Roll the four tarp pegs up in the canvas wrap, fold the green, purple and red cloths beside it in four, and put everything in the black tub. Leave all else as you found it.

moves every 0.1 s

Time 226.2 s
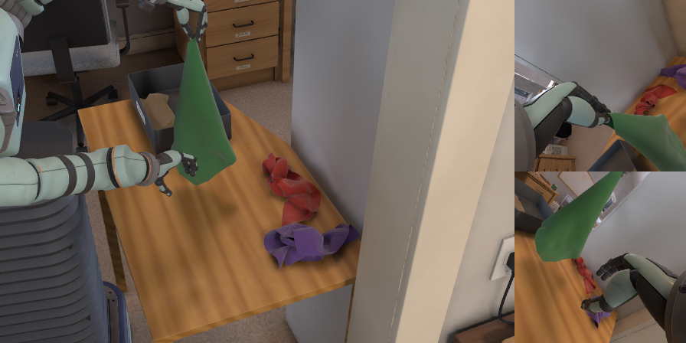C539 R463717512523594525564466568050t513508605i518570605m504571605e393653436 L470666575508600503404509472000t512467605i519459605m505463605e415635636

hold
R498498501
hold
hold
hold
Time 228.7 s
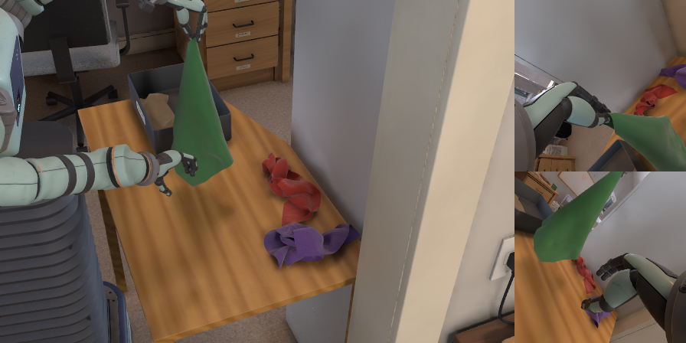C539 R463717512523594525564466568050t513508605i518570605m504571605e393653436 L470667575508600503404509472000t512467605i519459605m505463605e415635636

hold
hold
hold
hold
hold
hold
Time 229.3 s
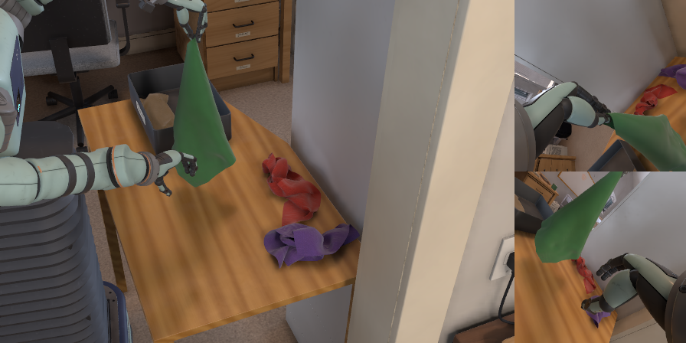C539 R463717512523594525564466568050t513508605i518570605m504571605e393653436 L470667575508600503404509472000t512467605i519459605m505463605e415635636

L498499501500505500500
L497499502500511500500
L496498502499514500500
L496498502499514500500
L496498502500514500500
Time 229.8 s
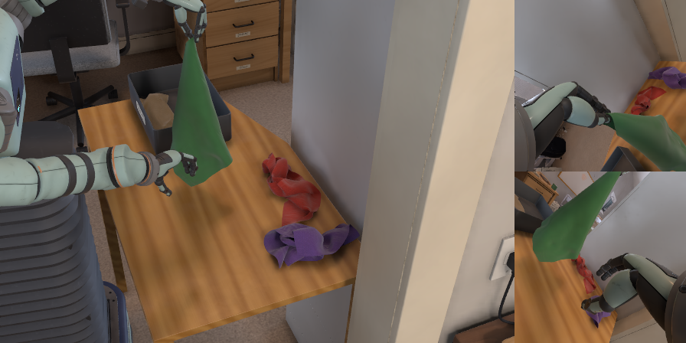C539 R463717512523594525564466568050t513508605i518570605m504571605e393653436 L469667575509600501401509490000t512467605i519459605m506462605e415640642

L496498502500513500500
L496499501500513500500
L496499501500514500500
L496498501500514500500
L497499502499514500500
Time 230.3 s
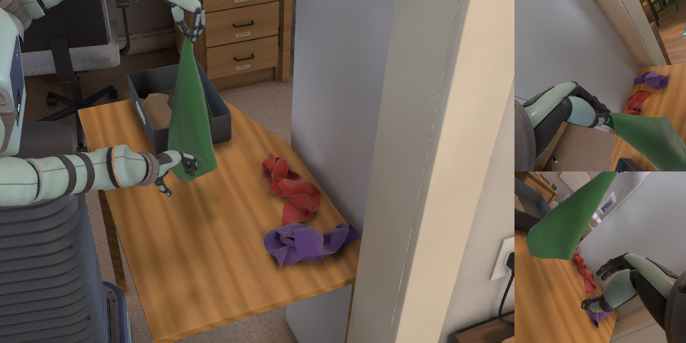C539 R463717512523594525564466568050t513508605i518570605m504571605e393653436 L468666575509600499402509516000t512467605i519459605m506462605e416646647

L497499502499514500500
L496498501500513500500
L496498501500513500500e503516504
L496499501500514500500e503516504
L496499501500514500500
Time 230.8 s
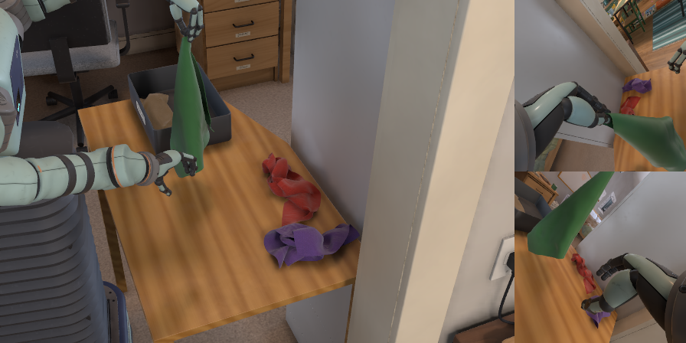C539 R463717512523594525564466568050t513508605i518570605m504571605e393653436 L467666576508600496409509541000t512467605i518459605m506461605e417653651

L496499502500514500500
L496499502500514500500
L496499501500513500500
L496498501499513500500
L497498501500514500500
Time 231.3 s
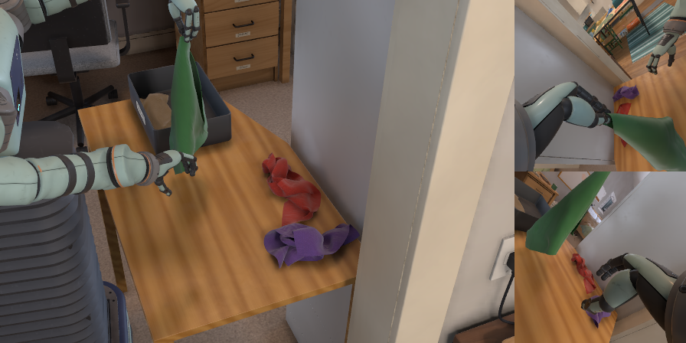C539 R463717512523594525564466568050t513508605i518570605m504571605e393653436 L465667576507600494423509563000t512467605i518459605m506461605e417659653

L496498501500514500500
L496499501500513500500
L496499502500513500500
L496499502500514500500
L497499501500514500500
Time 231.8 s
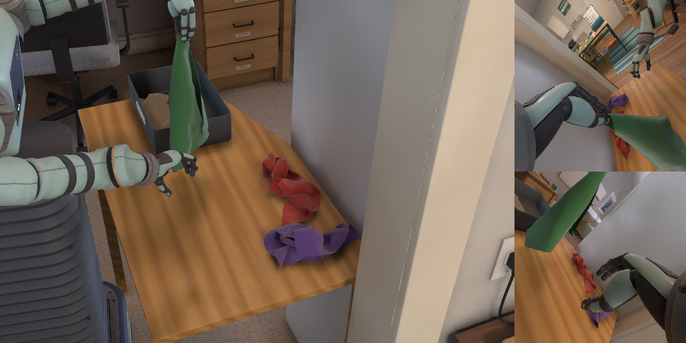C539 R463717512523594525564466568050t513508605i518570605m504571605e393653436 L464667576505600493442509581000t511467605i518460605m506461605e418663653

L497498501500514500500
L496498501500513500500i497515493
L496499501500513500500
L496499502500514500500
L496498502500513500500
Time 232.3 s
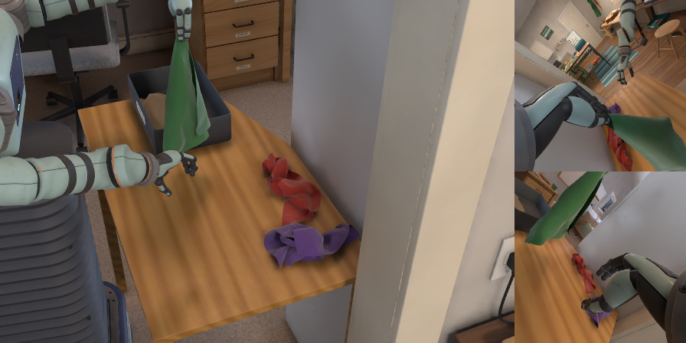C539 R463717512523594525564466568050t513508605i518570605m504571605e393653436 L463667576503600492465509593000t511467605i518460605m506461605e419666650

L497498501500508500500
hold
hold
hold
hold
